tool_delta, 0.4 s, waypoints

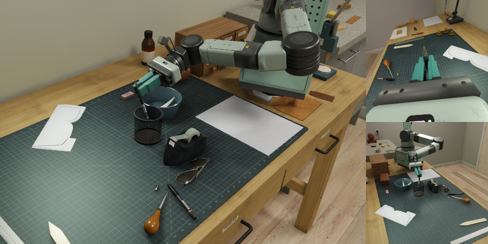R -87 562 1021, -69 33 -64, -68 0 74, 11. Camera 754, 4 55 84, 100 -7 0

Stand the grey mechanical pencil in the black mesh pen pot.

R448501515500500500489
